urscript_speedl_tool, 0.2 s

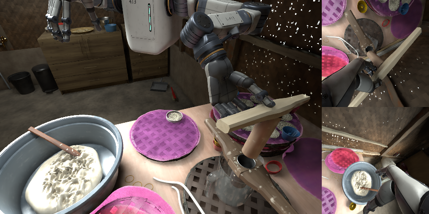R -212 103 485, 0 100 0, -45 0 -89, 96, tips 15 -12 123, 21 106 124, 4 106 125, -13 107 122, -28 104 102. L 199 207 270, 54 5 -84, -1 -100 -6, 17, tips 21 -38 124, 24 -72 126, 4 -67 125, -13 -61 123, -28 -78 109. Camera 581, -1 60 80, 100 2 0

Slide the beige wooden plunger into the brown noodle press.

speedl(in_tool([0.000, 0.000, 0.000, 0.00, 0.00, 0.00]), a=5) # right
rq_move(0) # right
set_thumb([0.000, 0.000, 0.000]) # right
set_index([0.000, 0.000, 0.000]) # right
set_middle([0.000, 0.000, 0.000]) # right
set_ring([0.000, 0.000, 0.000]) # right
set_little([0.000, 0.000, 0.000]) # right
speedl(in_tool([0.004, -0.082, 0.003, 0.00, 0.00, 0.00]), a=5) # left
rq_move(250) # left
set_thumb([0.000, 0.000, 0.000]) # left
set_index([0.000, 0.000, 0.000]) # left
set_middle([0.000, 0.000, 0.000]) # left
set_ring([0.000, 0.000, 0.000]) # left
set_little([0.000, 0.000, 0.000]) # left
